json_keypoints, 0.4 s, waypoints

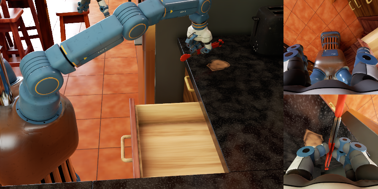R 646 -429 988, 24 1 -97, 14 99 4, 5, tips 0 -14 112, 15 15 114, -15 13 114. L 447 -24 1132, 0 0 -100, 0 -100 0, 115, tips 0 72 116, 15 -71 117, -15 -71 117. Camera -482 -955 1588, 66 49 -56, 59 -81 -1
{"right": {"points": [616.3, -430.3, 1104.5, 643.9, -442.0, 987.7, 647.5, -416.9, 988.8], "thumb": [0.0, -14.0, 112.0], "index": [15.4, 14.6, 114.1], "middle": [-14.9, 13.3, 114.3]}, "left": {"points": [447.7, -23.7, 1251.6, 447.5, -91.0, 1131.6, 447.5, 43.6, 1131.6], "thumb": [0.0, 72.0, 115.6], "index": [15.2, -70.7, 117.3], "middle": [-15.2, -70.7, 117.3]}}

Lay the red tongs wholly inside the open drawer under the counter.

{"right": {"points": [526.0, -441.0, 1105.8, 548.1, -461.1, 989.1, 558.9, -444.3, 990.0], "thumb": [0.0, -3.0, 104.7], "index": [15.2, 4.5, 108.0], "middle": [-15.1, 2.7, 107.7]}, "left": {"points": [447.0, -23.6, 1251.8, 446.9, -90.9, 1131.8, 447.0, 43.7, 1131.8]}}
